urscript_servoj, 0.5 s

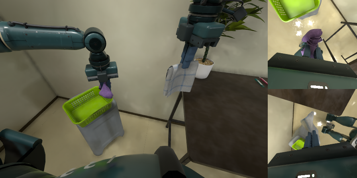R joints 120 21 -97 85 -62 97 127, 451 -60 982, 0 0 -100, -88 -47 0, 3. L joints 116 53 -113 115 104 -82 -94, 409 222 836, 0 0 -100, 47 -89 0, 11. Torso joints 224. Base. Camera 110 20 1157, 71 19 -68, 26 -97 0
servoj([2.0987, 0.3616, -1.6873, 1.4908, -1.0843, 1.6864, 2.2091]) # right
rq_move(249) # right
servoj([2.0275, 0.9235, -1.9746, 2.0053, 1.8071, -1.4287, -1.6479]) # left
rq_move(229) # left
set_torso([0.224])
set_base([0.000, 0.000, 0.0000])

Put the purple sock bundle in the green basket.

servoj([2.0998, 0.3624, -1.6871, 1.4926, -1.0838, 1.6868, 2.2104]) # right
rq_move(243) # right
servoj([2.0280, 0.9239, -1.9738, 2.0064, 1.8078, -1.4295, -1.6502]) # left
rq_move(238) # left
set_base([0.039, 0.076, 0.2651])
